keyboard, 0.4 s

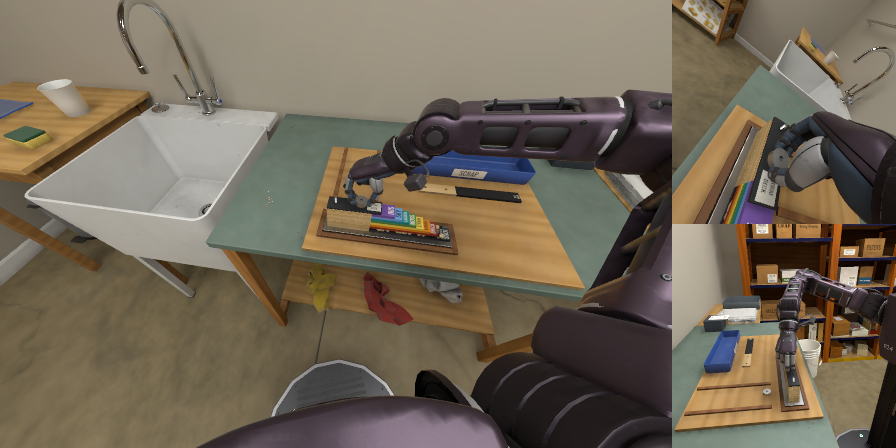R 55 346 338, 0 100 0, -92 0 38, 19, tips 12 24 104, 20 56 106, 5 55 105, -8 34 48, -18 35 43. Base. Camera 1305, 0 79 62, 100 0 0

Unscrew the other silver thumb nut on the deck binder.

> q44 x15 ring 0 1 -1
